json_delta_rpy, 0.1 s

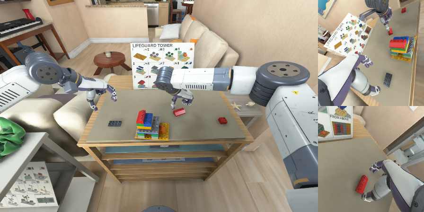R 586 -114 77, 0 -1 -100, 41 -91 1, 74, tips 15 3 125, 24 91 125, 6 91 125, -10 41 66, -21 39 59. L 505 236 167, 0 0 -100, -73 68 0, 71, tips 15 -4 124, 24 -90 125, 6 -90 125, -10 -40 66, -21 -39 59. Base. Head 0 45. Camera 131 1 521, 71 0 -71, 0 -100 0

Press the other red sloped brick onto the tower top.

{}
